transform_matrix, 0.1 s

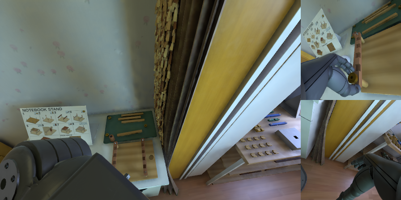R 222 -261 734, -9 -3 -100, 95 29 -10, 81, tips 13 -10 103, 18 89 104, 3 90 105, -11 90 102, -24 88 86. L 134 316 840, 1 -1 -100, -27 -96 1, 32, tips 12 -17 104, 19 -61 106, 5 -61 105, -8 -34 55, -18 -33 50. Base. Head 35 45. Camera 116 47 1596, 58 41 -70, 58 -81 0
right matrix: -0.295 0.951 -0.091 0.222 0.955 0.294 -0.030 -0.261 -0.002 -0.096 -0.995 0.734; gripper: 0.081; thumb: 0.013 -0.010 0.103; index: 0.018 0.089 0.104; middle: 0.003 0.090 0.105; ring: -0.011 0.090 0.102; little: -0.024 0.088 0.086
left matrix: 0.963 -0.269 0.012 0.134 -0.269 -0.963 -0.010 0.316 0.014 0.006 -1.000 0.840; gripper: 0.032; thumb: 0.012 -0.017 0.104; index: 0.019 -0.061 0.106; middle: 0.005 -0.061 0.105; ring: -0.008 -0.034 0.055; little: -0.018 -0.033 0.050
base: 0.000 0.000 0.000
head: 0.619 0.779

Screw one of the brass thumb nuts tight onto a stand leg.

right matrix: -0.295 0.951 -0.093 0.222 0.955 0.294 -0.030 -0.261 -0.001 -0.097 -0.995 0.734
left matrix: 0.985 0.170 0.003 0.131 0.170 -0.985 -0.004 0.316 0.002 0.004 -1.000 0.841; thumb: 0.012 -0.016 0.104; little: -0.017 -0.033 0.050
head: 0.617 0.779
